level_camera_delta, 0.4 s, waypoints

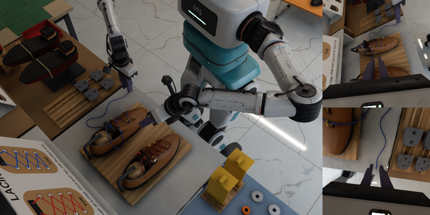R -199 1029 828, 1 100 0, -72 1 69, 24. L -98 893 553, -59 79 16, 65 36 67, 15. Base. Camera 1071, -4 82 57, 100 4 0

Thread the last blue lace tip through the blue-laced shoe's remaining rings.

R499531499500498500500 L500500500 B500500500
